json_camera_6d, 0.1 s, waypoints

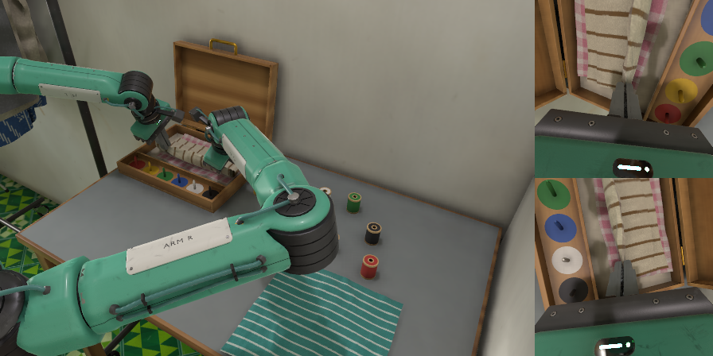R -120 -37 1062, -19 36 91, 48 -78 41, 2. L -282 -94 1140, 12 52 85, -48 77 -41, 2. Base. Camera 676, 0 -79 -61
{"right": {"position": [-0.120, -0.037, 1.062], "rotation": [-0.857, -0.514, 0.025, 0.478, -0.778, 0.409], "gripper": 0.002}, "left": {"position": [-0.282, -0.094, 1.140], "rotation": [0.870, 0.358, -0.340, -0.480, 0.775, -0.412], "gripper": 0.002}, "base": [0.000, 0.000, 0.000]}

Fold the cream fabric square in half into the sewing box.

{"right": {"position": [-0.126, -0.021, 1.062], "rotation": [-0.845, -0.534, 0.042, 0.489, -0.737, 0.466], "gripper": 0.000}, "left": {"position": [-0.287, -0.079, 1.139], "rotation": [0.867, 0.361, -0.343, -0.490, 0.739, -0.462], "gripper": 0.001}, "base": [0.000, 0.000, 0.000]}
